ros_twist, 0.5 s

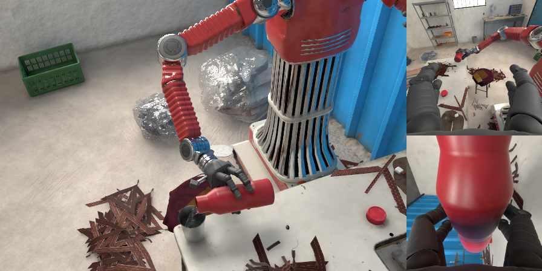R 624 -556 882, 96 26 -2, -1 -7 -100, 48, tips 18 -32 144, 18 32 146, -18 38 146, -18 -36 146. L 476 45 1179, -8 -95 -31, -99 12 -11, 126, tips 18 74 147, 18 -74 147, -18 -74 147, -18 74 147. Camera 1238 -830 1816, -68 19 -71, 33 94 -6

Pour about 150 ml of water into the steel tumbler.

right_twist: {linear: {x: -0.001, y: -0.001, z: 0.004}, angular: {x: 0.03, y: 0.00, z: 0.00}}
right_gripper: {position: 0.034}
right_thumb: {thumb_x: 0.000, thumb_y: 0.000, thumb_z: 0.000}
right_index: {index_x: 0.000, index_y: 0.000, index_z: 0.000}
right_middle: {middle_x: 0.000, middle_y: 0.000, middle_z: 0.000}
right_ring: {ring_x: 0.000, ring_y: 0.000, ring_z: 0.000}
left_twist: {linear: {x: 0.000, y: 0.000, z: 0.000}, angular: {x: 0.00, y: 0.00, z: 0.00}}
left_gripper: {position: 0.126}
left_thumb: {thumb_x: 0.000, thumb_y: 0.000, thumb_z: 0.000}
left_index: {index_x: 0.000, index_y: 0.000, index_z: 0.000}
left_middle: {middle_x: 0.000, middle_y: 0.000, middle_z: 0.000}
left_ring: {ring_x: 0.000, ring_y: 0.000, ring_z: 0.000}
